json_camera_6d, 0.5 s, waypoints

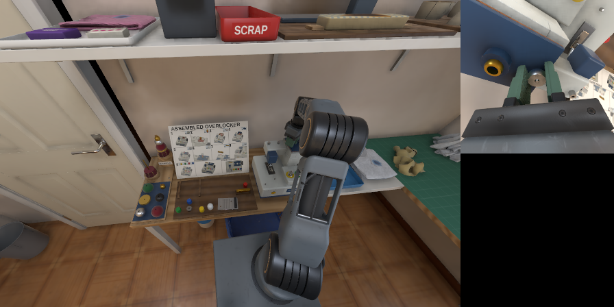R 295 -56 739, 0 68 73, -72 51 -47, 24. Base. Camera 749, 0 -68 -73
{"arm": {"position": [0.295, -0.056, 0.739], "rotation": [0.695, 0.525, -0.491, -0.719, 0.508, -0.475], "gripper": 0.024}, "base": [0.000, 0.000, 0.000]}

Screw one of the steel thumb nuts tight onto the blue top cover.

{"arm": {"position": [0.295, -0.056, 0.739], "rotation": [0.704, 0.519, -0.486, -0.711, 0.514, -0.481], "gripper": 0.035}, "base": [0.000, 0.000, 0.000]}
